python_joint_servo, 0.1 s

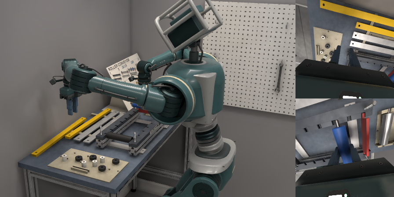R joints 100 61 -105 130 -90 83 69, 341 -220 921, 0 -1 -100, 0 -100 1, 31. L joints 106 25 -106 77 -74 85 49, 539 127 987, 0 1 -100, -1 -100 -1, 26. Torso joints 369. Base. Camera -354 1345 1586, 37 -86 -34, -92 -40 1
right.servo_j([1.750, 1.056, -1.826, 2.275, -1.566, 1.445, 1.208])
right.gripper.move(0.031)
left.servo_j([1.849, 0.433, -1.849, 1.351, -1.297, 1.479, 0.860])
left.gripper.move(0.026)
torso.move(0.369)
base.move(0.000, 0.000, 0.000)

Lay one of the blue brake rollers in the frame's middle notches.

right.servo_j([1.714, 0.886, -1.808, 2.249, -1.576, 1.417, 1.354])
right.gripper.move(0.000)
left.servo_j([1.847, 0.434, -1.849, 1.352, -1.297, 1.477, 0.860])
